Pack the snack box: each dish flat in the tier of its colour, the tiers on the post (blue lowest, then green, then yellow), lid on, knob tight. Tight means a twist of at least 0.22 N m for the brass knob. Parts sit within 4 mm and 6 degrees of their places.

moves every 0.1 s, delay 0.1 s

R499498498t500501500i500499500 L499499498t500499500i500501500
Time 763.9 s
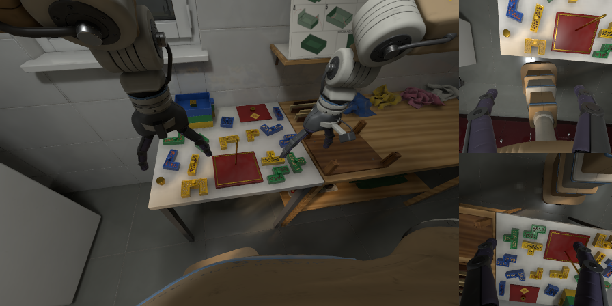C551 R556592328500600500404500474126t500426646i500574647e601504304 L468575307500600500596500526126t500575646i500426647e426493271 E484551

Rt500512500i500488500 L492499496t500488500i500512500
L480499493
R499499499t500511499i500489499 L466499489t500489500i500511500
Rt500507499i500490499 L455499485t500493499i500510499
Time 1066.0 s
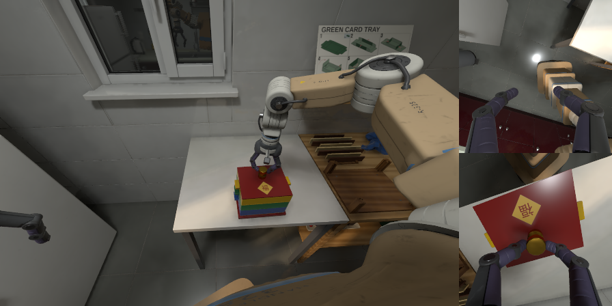C543 R533620354500600500407500538026t500479645i500522646e576529330 L404578273500600500590500543059t500538646i500462646e378501227 E474543

R499498498500555500500e496500501
R500498498500556500500
R500498498500556500500
R500498498500553500500e499506501
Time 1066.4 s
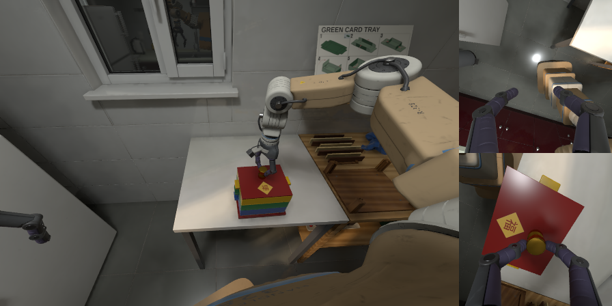C543 R533620354500600500464500593026t500479645i500522646e576530331 L404578273500600500590500543059t500538646i500462646e378502227 E474543

R500498498500534500500
hold
hold
hold
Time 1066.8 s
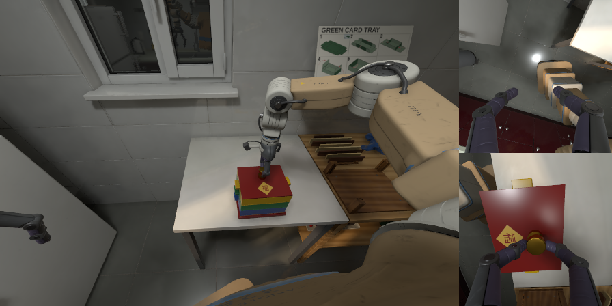C543 R533621354500600500503500600026t500479645i500522646e576532331 L404578273500600500590500543059t500538646i500462646e378502227 E474543

Rt500517493i500475490
Rt500499500i500499500
Rt500498500i500502500
Rt500496500i500503500
Rt500494500i500504500
R500499499t500494500i500504500
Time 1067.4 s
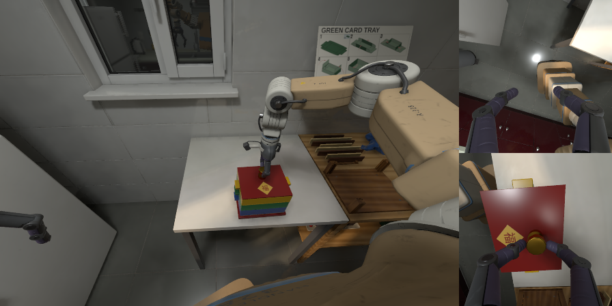C543 R533621354500600500503500600034t500475646i500526646e576532331 L404578273500600500590500543059t500538646i500462646e378502227 E474543

Rt500496500
hold
R500498499500488500500
R500498499500466501500
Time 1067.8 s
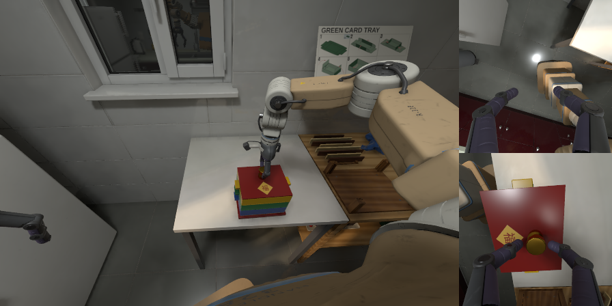C543 R533621354500600499501501600041t500471646i500529646e576532331 L404578273500600500590500543059t500538646i500462646e378502227 E474543

R500498498500451501500e496494500
R501499498501445500500
R500499499501444500500
R500499499500443500500e493493500
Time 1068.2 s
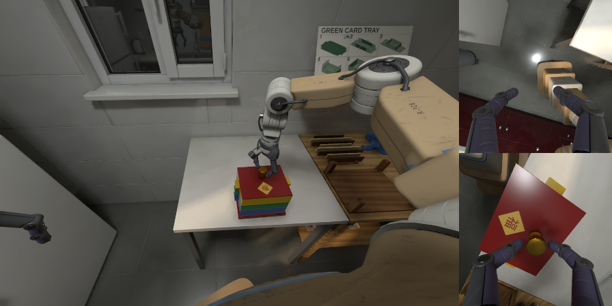C543 R532621354500600500436500577041t500471646i500529646e576530331 L404578273500600500590500543059t500538646i500462646e378502227 E474543

R500498499500444500500
R500498499500445501500
R501498498500444501500e495490499
R501499498500443500500e495495500
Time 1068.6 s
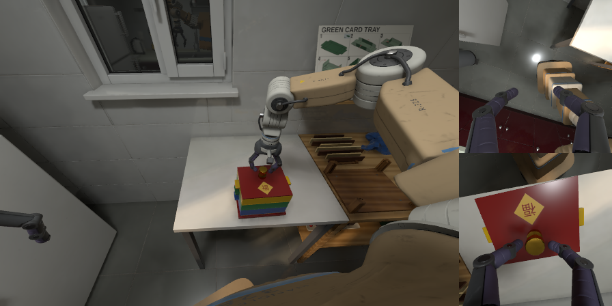C543 R532620354499600499400499505041t500471646i500529646e575527330 L404578273500600500590500543059t500538646i500462646e378502227 E474543

R500498499500444500500
R500499499500444500500
R500499499501445500500e497502501
R500498498501443500500
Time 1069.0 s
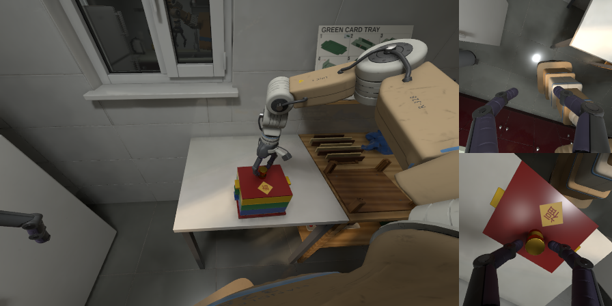C543 R532620355500600499436500424041t500471646i500529646e574525330 L404578273500600500590500543059t500538646i500462646e378502227 E474543

R501498498500443500500e497503501
R500498499500444500500
R500499499500445500500
R500499499500444500500e497502501
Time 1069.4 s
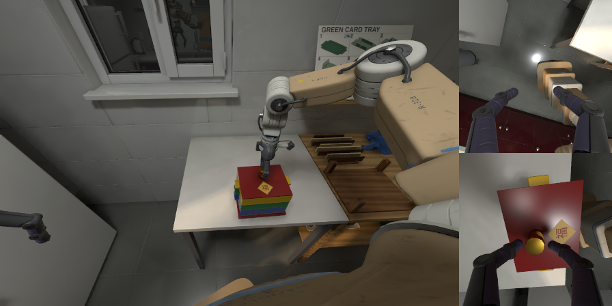C543 R532620354500600499513499401041t500471646i500529646e573524330 L404578273500600500590500543059t500538646i500462646e378502227 E474543

R500499498500445501500
R501499498500445501500e501501500
R501498499501445500500
R500498499501444500500e497502501
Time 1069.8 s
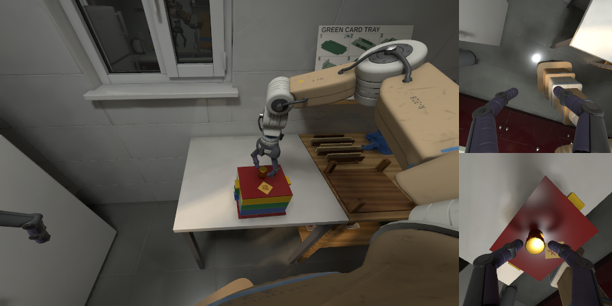C543 R533620354500600499574500433041t500471646i500529646e574525330 L404578273500600500590500543059t500538646i500462646e378502227 E474543

R500498499500443500500
R501499499500445500500e497502501
R500499499500445500500
R500499498500444500500e498499500
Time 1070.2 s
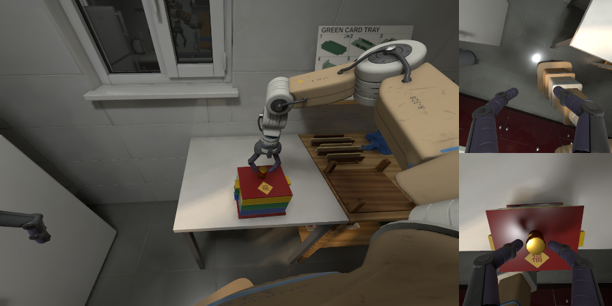C543 R533621354500600500600500509041t500471646i500529646e574525330 L404578273500600500590500543059t500538646i500462646e378502227 E474543

R500498498500444501500e501502500
R501498499500444501500
R501498499500456500500t500504500i500495500
R500499499501477500500
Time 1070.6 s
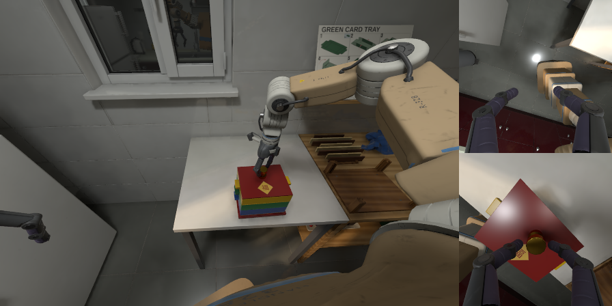C543 R532620354500600500562500578041t500471646i500529646e574524330 L404578273500600500590500543059t500538646i500462646e378502227 E474543

Rt500504500
R500499498500500500500t500504500i500495500
Rt500504500i500495500
Rt500504500i500501500
R501498499t500499501i500499500
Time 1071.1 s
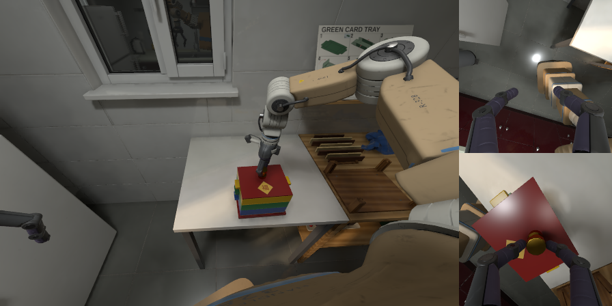C543 R532620354500600500553500585030t500477646i500524647e574524330 L404578273500600500590500543059t500538646i500462646e378502227 E474543

Rt500511496i500481493
Rt500523490i500464483
Rt500532483i500455473
R500498498500513500500t500531484i500456474
R500498498500536500500t500531484
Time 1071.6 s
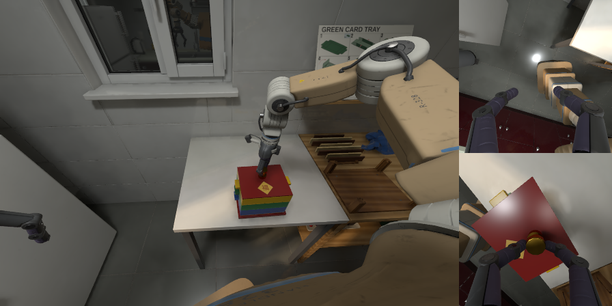C543 R533620354500600500555500584026t500479645i500521646e574524330 L404578273500600500590500543059t500538646i500462646e378502227 E474543

R500498498500552500500
R500498498500558500500
R500498498500558500500
R500498498500560500500
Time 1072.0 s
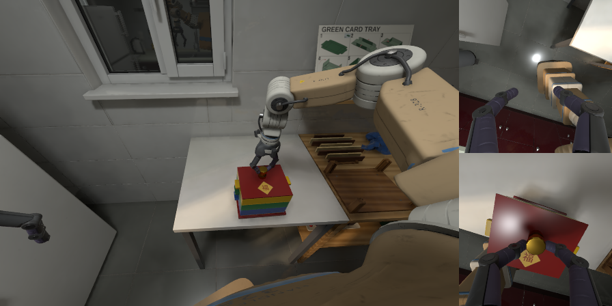C543 R532620354500600500597500523026t500479645i500522646e575527330 L404578273500600500590500543059t500538646i500462646e378502226 E474543

R500498498500558500500
R501498498500558500500e496502501
R500498498500559500500
R500498498500559500500e496501501
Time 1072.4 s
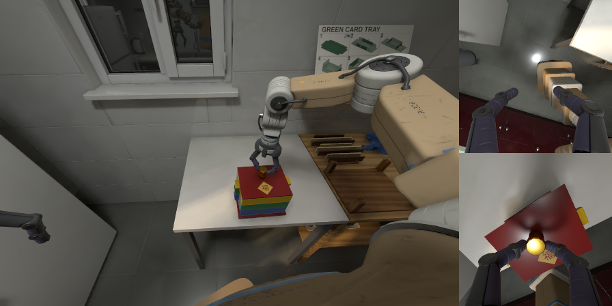C543 R532621354500600500574500432026t500479645i500521646e576530330 L404578273500600500590500543059t500538646i500462646e378502226 E474543

R500498498500558500500e497497500
R500498498500560500500
R500498498500559500500e498498500
R500498498500559500500
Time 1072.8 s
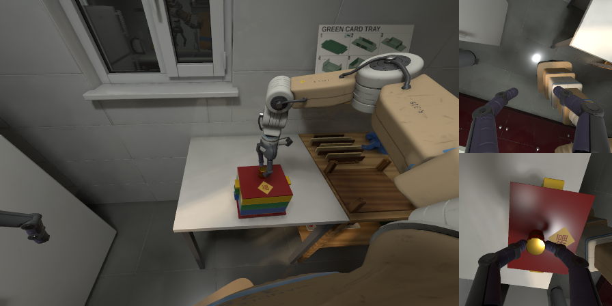C543 R533620355500600500497500400026t500479645i500521646e576529330 L404577273500600500590500543059t500538646i500462646e378502226 E474543

R500498498500560500500e496501501
R500498498499558500500e496501501
R500498498500559500500
R500498498500558500500e499499500
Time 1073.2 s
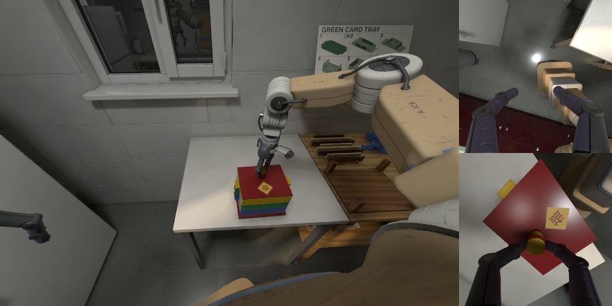C543 R533621355500600499429499430026t500479645i500521646e576530330 L404578273500600500590500543059t500538646i500462646e378502227 E474543

R500498498500559500500
R499498498500559500500e496501501
R500498498500547500500e498496500
R500498498500524500500
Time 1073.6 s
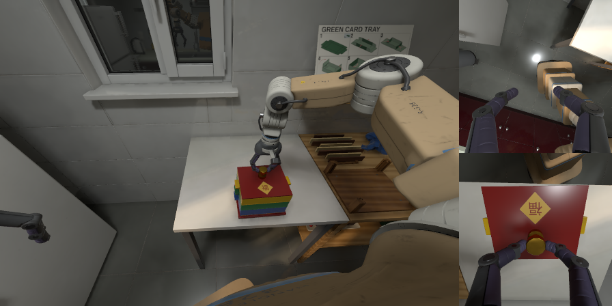C543 R533621354500600500400500507026t500479645i500521646e576530330 L404578273500600500590500543059t500538646i500462646e378502227 E474543

hold
hold
hold
R500498498500513500500
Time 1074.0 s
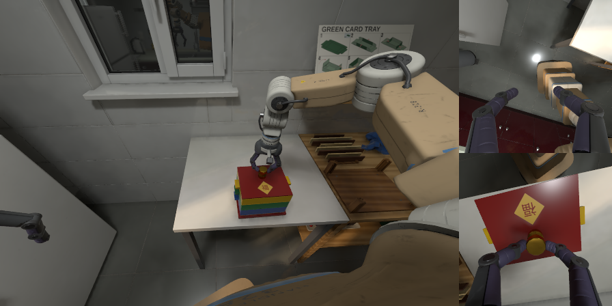C543 R533620354500600500402500518026t500479645i500521646e576529330 L404577273500600500590500543059t500538646i500462646e378502227 E474543

R500498498500525500500
R500498498500530500500
R500498498500529500500e497502501
R500498498500519500500
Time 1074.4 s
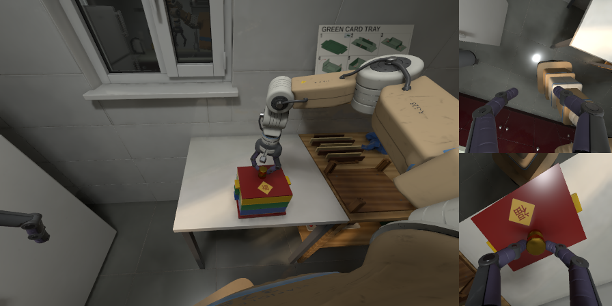C543 R533620354499600500413500550026t500479645i500521646e576530330 L404577273500600500590500543059t500538646i500462646e378502226 E474543

R500498498500507500500
hold
hold
R500498498500510500500
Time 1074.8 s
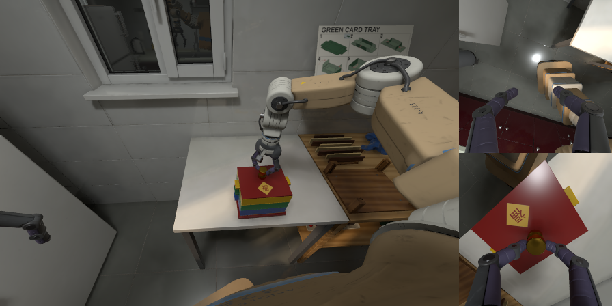C543 R533621354499600500419500559026t500479645i500522646e576530330 L404578273500600500590500543059t500538646i500462646e378502227 E474543

R500498498500518500500
R500498498500514500500
hold
hold
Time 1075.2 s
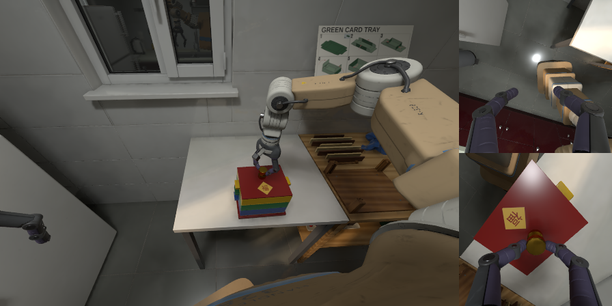C543 R533621354499600500430500571026t500479645i500522646e577531330 L404578273500600500590500543059t500538646i500462646e378502227 E474543

Rt500524490i500465483
Rt500508497i500487496
Rt500499500i500501500
Rt500497500i500503500
Rt500495500i500504500
R500499499t500493500i500506500
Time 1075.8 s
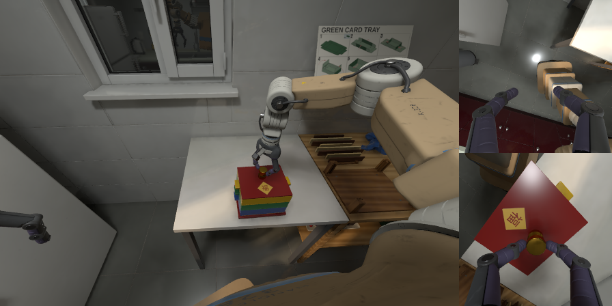C543 R533621354499600500430500572033t500476645i500525646e577531331 L404578273500600500590500543059t500538646i500462646e378502227 E474543

hold
hold
R500496499t500494500i500506500e496495500
R501484499t500486501i500513500e497484498
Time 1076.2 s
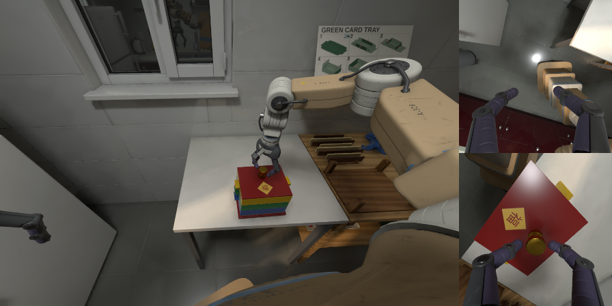C543 R533621354499600499430500572043t500470645i500530646e577531331 L404578273500600500590500543059t500538646i500462646e378502227 E474543

R505471499e501478496
R518466501i500509500e512475492
R533467504e520477489
R535473504e522485489
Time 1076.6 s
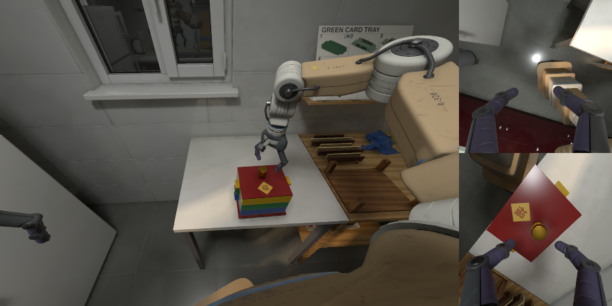C543 R540608356499600500430499572068t500457646i500542646e583520327 L404578273500600500590500543059t500538646i500462646e378502227 E474543

R529481503e516492492
R516490501
hold
R500498499
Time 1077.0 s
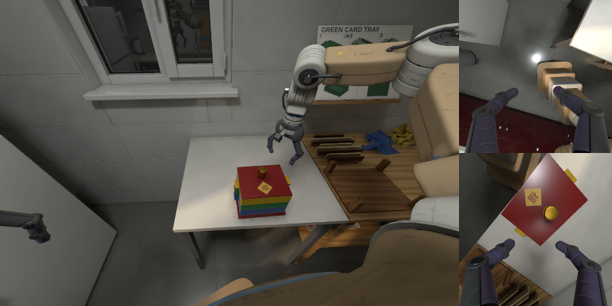C543 R547603357499600500430499572069t500457646i500542646e588518324 L404578273500600500590500543059t500538646i500462646e378502227 E474543

hold
hold
R500499498
hold
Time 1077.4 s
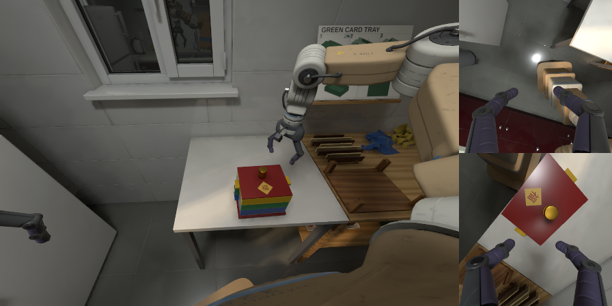C543 R547603357499600500430500572069t500457646i500542646e588518324 L404578273500600500590500543059t500538646i500462646e378502227 E474543

hold
hold
hold
hold
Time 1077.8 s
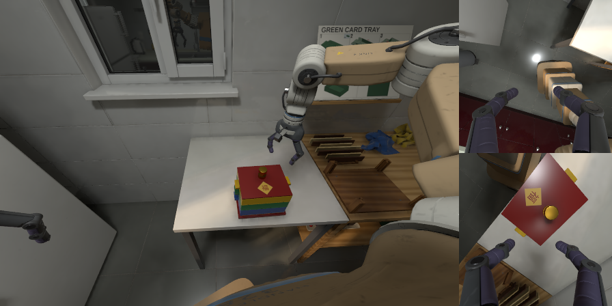C543 R547603357499600500430500572069t500457646i500542646e588518324 L404578273500600500590500543059t500538646i500462646e378502227 E474543

hold
hold
hold
hold
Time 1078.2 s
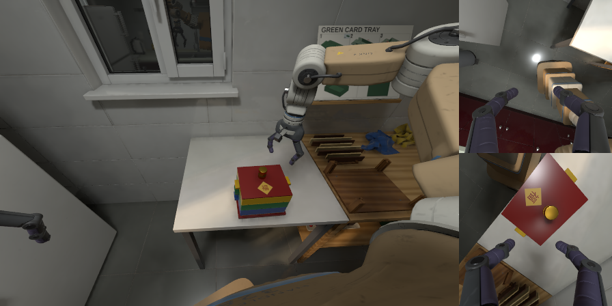C543 R547603357499600500430500572069t500457646i500542646e588518324 L404578273500600500590500543059t500538646i500462646e378502227 E474543

done
